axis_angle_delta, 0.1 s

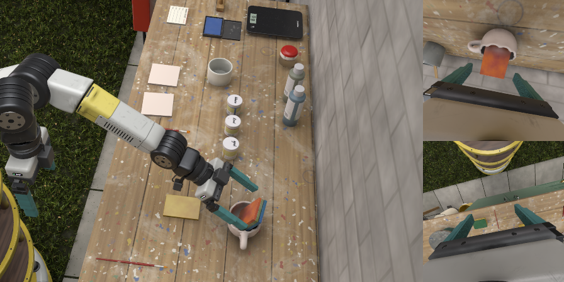R 506 -84 295, 0 0 -100, 0 100 0, 110. L 972 49 108, 82 -16 -55, 19 98 0, 110. Camera 861 -637 1211, 0 63 -78, 99 10 7

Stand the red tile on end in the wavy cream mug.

right position: 0.0 0.0 0.0; rotation: -0.04 -1.00 -0.03 0.1
left position: -2.4 0.7 1.6; rotation: 0.36 0.78 -0.51 0.1
